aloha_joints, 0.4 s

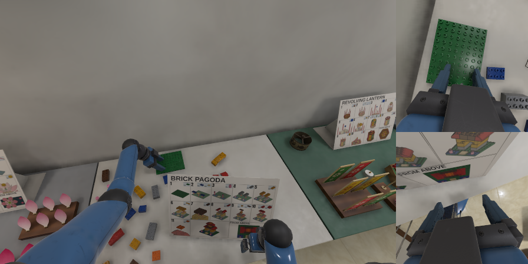R joints 2 -33 136 0 -103 0, 232 -221 79, 0 0 -100, -3 -100 0, 94. L joints 10 34 46 31 -79 -92, 637 204 24, 13 -49 -86, -97 -25 0, 54. Torso joints 666. Base. Camera 109 -1 852, 68 0 -73, 0 -100 0
[0.183, 0.589, 0.802, 0.540, -1.380, -1.602, 0.58, 0.035, -0.575, 2.376, 0.000, -1.798, -0.005, 1.00, 0.666, 0.000, 0.000, 0.000]

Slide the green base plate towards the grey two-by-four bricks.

[0.299, 0.568, 0.832, 0.528, -1.444, -1.698, 0.58, 0.032, -0.573, 2.375, -0.001, -1.800, -0.003, 1.00, 0.666, 0.000, 0.000, 0.000]
